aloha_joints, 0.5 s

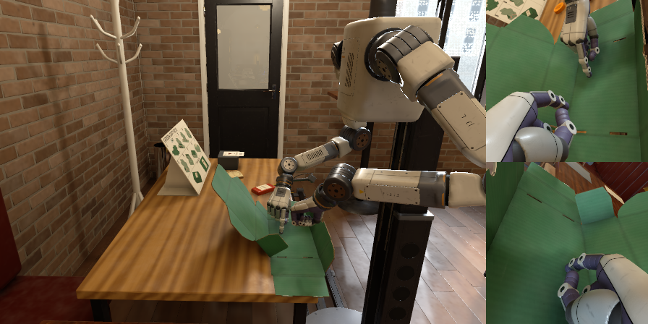R joints -18 12 -19 96 48 -52 -70, 298 -59 802, 4 12 -99, 32 94 13, 0, tips 32 78 94, 29 110 121, 5 40 64, -10 38 59, -22 37 54. L joints -36 41 -12 129 39 -48 -31, 249 194 920, 2 3 -100, -56 83 2, 0, tips 33 -78 94, 29 -109 121, 5 -41 64, -10 -38 58, -22 -37 54. Torso joints 905. Base. Camera 417 995 1413, 2 -94 -33, -100 -2 0
[-0.631, 0.713, -0.213, 2.249, 0.688, -0.841, -0.540, 0.00, 0.033, -0.078, 0.094, 0.029, -0.109, 0.121, 0.005, -0.041, 0.064, -0.010, -0.038, 0.058, -0.022, -0.037, 0.054, -0.308, 0.217, -0.336, 1.677, 0.846, -0.915, -1.225, 0.00, 0.032, 0.078, 0.094, 0.029, 0.110, 0.121, 0.005, 0.040, 0.064, -0.010, 0.038, 0.059, -0.022, 0.037, 0.054, 0.905, 0.000, 0.000, 0.000]

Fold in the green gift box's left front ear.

[-0.615, 0.906, -0.269, 2.342, 0.727, -1.042, -0.634, 0.00, 0.033, -0.079, 0.095, 0.029, -0.109, 0.121, 0.005, -0.041, 0.064, -0.010, -0.038, 0.058, -0.022, -0.037, 0.054, -0.304, 0.211, -0.345, 1.657, 0.761, -0.927, -1.192, 0.00, 0.032, 0.078, 0.094, 0.026, 0.079, 0.126, 0.005, 0.040, 0.064, -0.010, 0.038, 0.059, -0.022, 0.037, 0.055, 0.904, 0.000, 0.000, 0.000]
